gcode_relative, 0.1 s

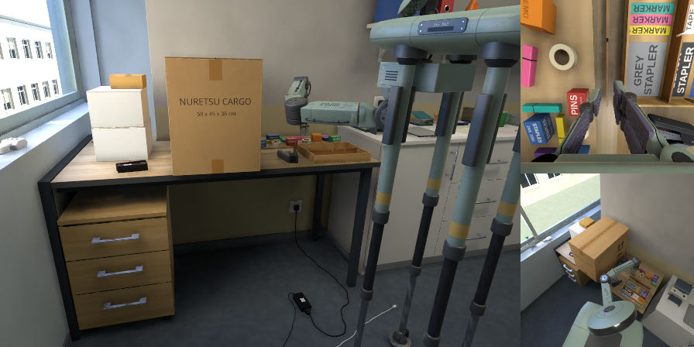R 801 -76 846, -3 -12 -99, -96 29 -1, 20. Base. Camera -512 1001 1194, 80 -50 -33, -52 -85 2

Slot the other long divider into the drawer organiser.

G91 G1 X-5.7 Y-18.3 Z1.5 A1.8 B-0.6 C-0.1 S20.0
